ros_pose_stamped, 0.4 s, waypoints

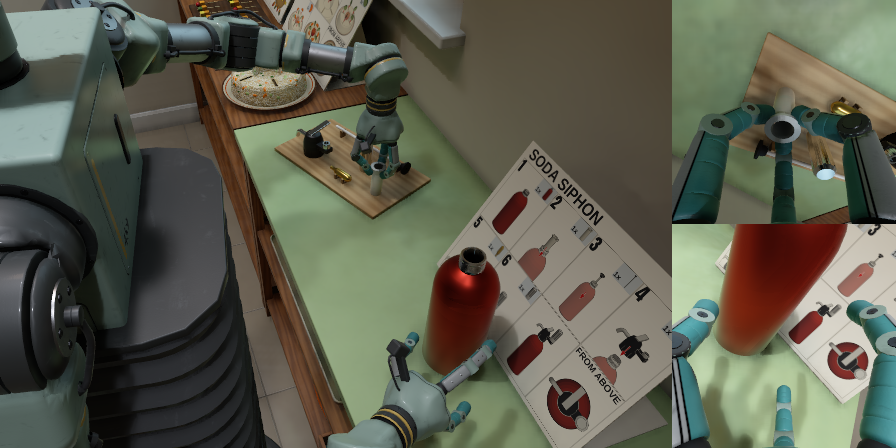R 498 -65 107, 74 62 -26, 64 -77 1, 128, tips 0 -74 147, 62 36 147, -62 36 147. L 506 449 79, 0 0 -100, -100 3 0, 19, tips 0 17 146, 16 -9 146, -16 -9 146. Base. Camera 243 -505 850, 13 71 -69, 98 -18 0
right_pose: {position: {x: 0.4976, y: -0.0653, z: 0.1068}, orientation: {x: -0.746, y: -0.273, z: -0.572, w: 0.205}}
right_gripper: {position: 0.1283}
right_thumb: {thumb_x: 0.0000, thumb_y: -0.0735, thumb_z: 0.1472}
right_index: {index_x: 0.0619, index_y: 0.0356, index_z: 0.1473}
right_middle: {middle_x: -0.0620, middle_y: 0.0356, middle_z: 0.1473}
left_pose: {position: {x: 0.5057, y: 0.4487, z: 0.0791}, orientation: {x: -0.696, y: 0.718, z: -0.002, w: 0.001}}
left_gripper: {position: 0.0194}
left_thumb: {thumb_x: 0.0000, thumb_y: 0.0167, thumb_z: 0.1455}
left_index: {index_x: 0.0155, index_y: -0.0092, index_z: 0.1458}
left_middle: {middle_x: -0.0157, middle_y: -0.0094, middle_z: 0.1459}
base: {forward: 0.0000, left: 0.0000, turn_left: 0.000}

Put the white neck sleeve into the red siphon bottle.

right_pose: {position: {x: 0.4866, y: -0.0540, z: 0.1103}, orientation: {x: -0.741, y: -0.295, z: -0.560, w: 0.223}}
right_gripper: {position: 0.1416}
right_thumb: {thumb_x: 0.0000, thumb_y: -0.0944, thumb_z: 0.1395}
right_index: {index_x: 0.0811, index_y: 0.0464, index_z: 0.1396}
right_middle: {middle_x: -0.0809, middle_y: 0.0466, middle_z: 0.1397}
left_pose: {position: {x: 0.5057, y: 0.4487, z: 0.0792}, orientation: {x: -0.696, y: 0.718, z: -0.002, w: 0.001}}
left_gripper: {position: 0.0045}
left_thumb: {thumb_x: 0.0000, thumb_y: 0.0050, thumb_z: 0.1398}
left_index: {index_x: -0.0010, index_y: -0.0007, index_z: 0.1367}
left_middle: {middle_x: 0.0020, middle_y: -0.0010, middle_z: 0.1368}
base: {forward: 0.0001, left: 0.0000, turn_left: 0.000}
